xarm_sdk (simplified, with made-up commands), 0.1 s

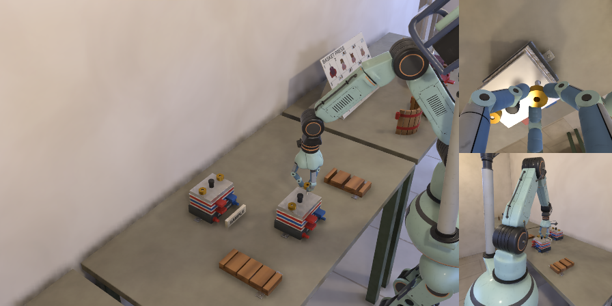R 389 260 144, 0 1 -100, -92 -39 -1, 22, tips 0 -17 146, 16 11 146, -18 9 146. Base. Camera -301 1522 1269, 52 -63 -57, -78 -62 -2
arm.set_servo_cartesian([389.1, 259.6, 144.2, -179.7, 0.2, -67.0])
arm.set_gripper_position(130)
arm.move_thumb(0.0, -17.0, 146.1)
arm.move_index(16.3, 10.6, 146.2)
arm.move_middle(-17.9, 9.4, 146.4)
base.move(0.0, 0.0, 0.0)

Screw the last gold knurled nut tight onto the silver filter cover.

arm.set_servo_cartesian([389.1, 259.6, 137.2, -179.6, 0.2, -67.0])
arm.set_gripper_position(42)
arm.move_thumb(0.0, -4.4, 140.7)
arm.move_index(1.2, 1.6, 138.2)
arm.move_middle(-0.9, 0.4, 137.4)
base.move(0.0, 0.2, 0.0)
